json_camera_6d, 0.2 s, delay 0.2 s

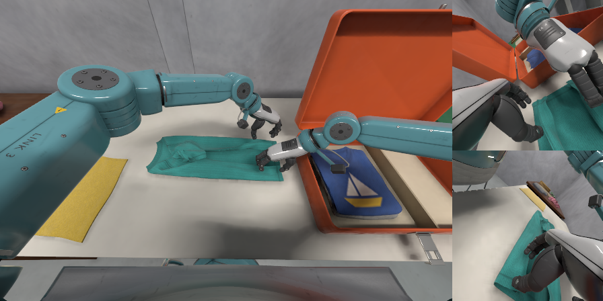R 155 59 506, -4 58 81, -99 -11 3, 51, tips 15 14 124, 21 80 125, 4 80 126. L 138 -57 553, 3 58 82, -98 16 -8, 52, tips 15 -14 124, 21 -80 125, 4 -80 126. Base. Head 0 54. Camera 490, 0 -58 -81
{"right": {"position": [0.155, 0.059, 0.506], "rotation": [-0.110, 0.807, -0.581, -0.993, -0.112, 0.033], "gripper": 0.051, "thumb": [0.015, 0.014, 0.124], "index": [0.021, 0.080, 0.125], "middle": [0.004, 0.080, 0.126]}, "left": {"position": [0.138, -0.057, 0.553], "rotation": [0.177, 0.802, -0.571, -0.984, 0.161, -0.079], "gripper": 0.052, "thumb": [0.015, -0.014, 0.124], "index": [0.021, -0.080, 0.125], "middle": [0.004, -0.080, 0.126]}, "base": [0.000, 0.000, 0.000], "head": [0.001, 0.951]}

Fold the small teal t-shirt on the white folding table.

{"right": {"position": [0.154, 0.071, 0.521], "rotation": [-0.075, 0.809, -0.583, -0.997, -0.079, 0.018], "gripper": 0.051, "thumb": [0.015, 0.014, 0.124], "index": [0.021, 0.080, 0.125], "middle": [0.004, 0.080, 0.126]}, "left": {"position": [0.155, -0.039, 0.581], "rotation": [0.104, 0.810, -0.578, -0.994, 0.102, -0.035], "gripper": 0.051, "thumb": [0.015, -0.014, 0.124], "index": [0.021, -0.080, 0.125], "middle": [0.004, -0.080, 0.126]}, "base": [0.000, 0.000, 0.000], "head": [-0.001, 0.950]}
